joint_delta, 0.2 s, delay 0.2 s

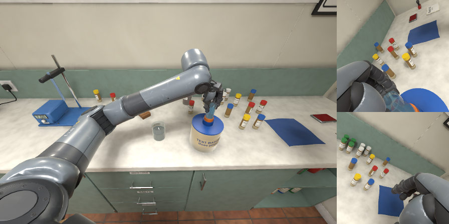R joints 4 126 22 115 111 -64 38, 520 -313 376, 0 0 -100, 100 0 0, 96, tips 17 -13 122, 29 106 123, 6 107 125, -18 107 121. L joints 61 43 -40 110 59 -83 37, 598 21 224, -2 -5 -100, -86 51 -1, 26, tips 17 -25 123, 25 -69 125, 6 -66 124, -14 -42 57. Torso joints 658. Head 21 39. Camera 130 31 544, 73 28 -62, 36 -93 0

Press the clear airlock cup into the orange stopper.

R499501501499501501500500 L499500499499499501500502t500501500i500498500m500498500r500501500
